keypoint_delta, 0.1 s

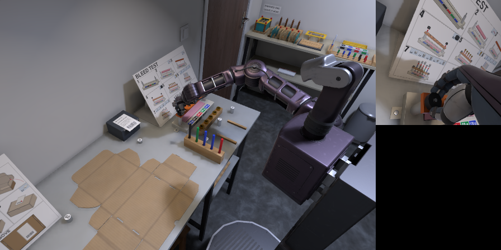R -18 732 874, 0 100 0, -40 0 91, 18, tips 7 25 104, 22 56 105, 6 57 105, -9 35 48, -18 35 43. Base. Camera 843, 2 69 73, 100 -3 0

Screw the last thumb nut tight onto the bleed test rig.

R501500501493499513505499486t514529487i496486495m499487495r500501499l500499500 B500500500
